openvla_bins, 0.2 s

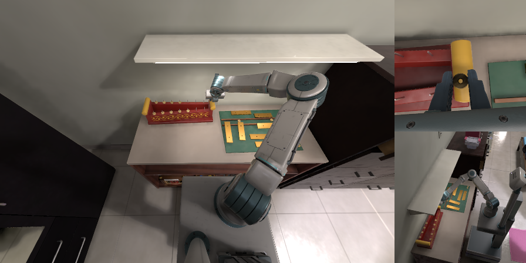R 104 -216 879, -2 7 100, 100 -4 2, 19. Base. Camera 775, 0 -57 -82

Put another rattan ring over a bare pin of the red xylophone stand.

90 122 132 128 128 128 39 128 128 128
